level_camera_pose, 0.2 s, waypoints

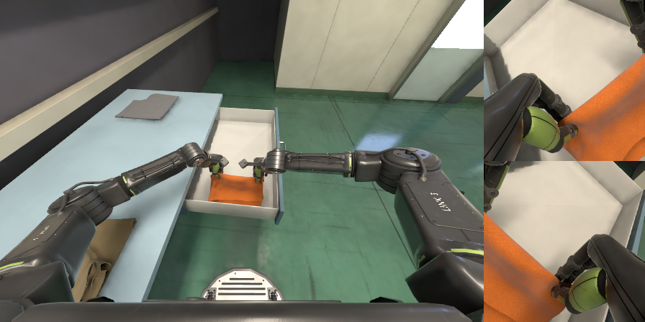R 64 585 416, -10 99 -9, -10 8 99, 3, tips 16 29 124, 21 47 125, 3 48 126, -13 47 121, -28 49 109. L -100 586 433, 7 99 -13, -31 -10 -95, 3, tips 17 -29 124, 21 -48 125, 4 -47 126, -13 -47 122, -28 -49 110. Base. Head 0 49. Camera 1376, 0 75 66, 100 0 0
R516646354490599491490508599003t500500500i500500500m500500500r500500500l500500500 L475647358507599487469490405003t500500500i500500500m500500500r500500500l500500500 B500500500 E500500

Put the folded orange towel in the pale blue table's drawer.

R517649358490599488490511599000t505541480i497478488m502487492r500501500 L475650362507599485469488406000t504459480i497523488m501512493
